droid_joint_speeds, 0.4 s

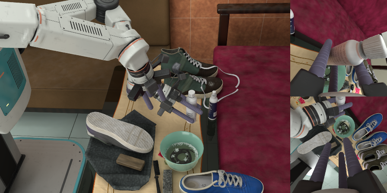R joints 151 5 27 100 -2 -48 127, 619 -26 345, 20 22 -96, 97 7 22, 40. L joints 86 40 74 106 0 60 132, 757 80 184, 85 -19 -49, 30 -58 75, 53. Torso joints 445. Camera 736 -828 1090, -13 73 -67, 99 11 -7

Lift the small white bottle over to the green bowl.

[-0.30, -0.35, 0.02, -0.65, 0.27, -0.73, 0.27, 0.66, 0.00, -0.20, -0.05, 0.33, -0.27, 0.53, 0.05, 0.61, 0.000]
